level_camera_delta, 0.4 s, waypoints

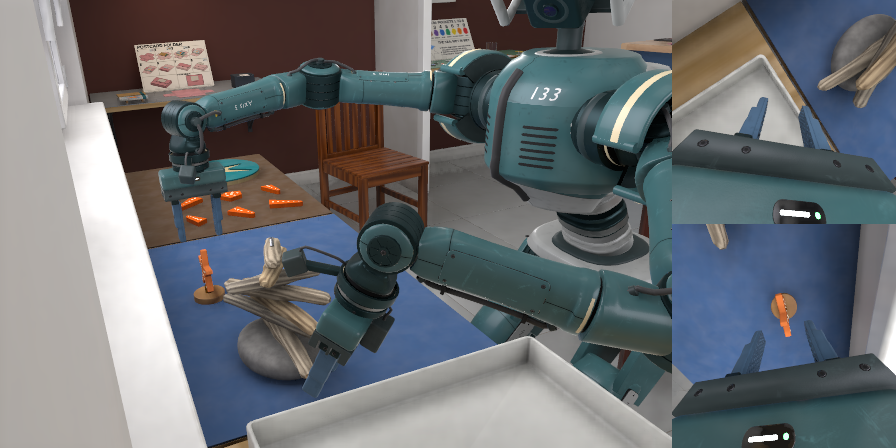R -271 398 998, 0 100 -1, -92 0 -39, 56. L -36 428 592, -40 90 16, 38 0 92, 44. Base. Camera 538, -2 37 93, 100 5 0

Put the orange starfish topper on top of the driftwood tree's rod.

R500550501500501500500 B500500500
